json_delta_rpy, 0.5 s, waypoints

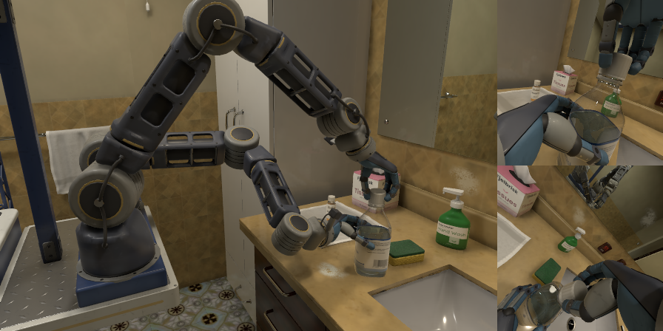R 777 -232 207, 0 0 -100, 96 -27 0, 29, tips 13 19 104, 18 60 105, 4 61 106, -11 52 102. L 768 -222 98, 79 -48 -38, -56 -82 -12, 64, tips 12 4 105, 18 -73 105, 3 -72 106, -10 -70 102. Camera 208 -820 519, 37 88 -29, 92 -39 -3

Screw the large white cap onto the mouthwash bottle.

{"right": {"position": {"x": 0.4, "y": -1.4, "z": -2.1}, "rotation": {"roll": -0.3, "pitch": 0.3, "yaw": -16.2}, "grip": 0.18, "thumb": {"thumb_x": 4.4, "thumb_y": 34.7, "thumb_z": -15.3}, "index": {"index_x": -1.1, "index_y": -22.7, "index_z": -7.9}, "middle": {"middle_x": 0.5, "middle_y": -15.1, "middle_z": -5.0}, "ring": {"ring_x": -0.1, "ring_y": -2.5, "ring_z": -0.8}}, "left": {"position": {"x": 0.2, "y": -0.8, "z": -0.4}, "rotation": {"roll": -0.1, "pitch": 0.2, "yaw": -0.1}, "grip": 0.61, "thumb": {"thumb_x": -0.6, "thumb_y": -17.6, "thumb_z": 1.7}, "index": {"index_x": -0.5, "index_y": 14.0, "index_z": -0.8}, "middle": {"middle_x": 0.3, "middle_y": 5.0, "middle_z": -1.3}, "ring": {"ring_x": 0.0, "ring_y": 2.3, "ring_z": -0.1}}}
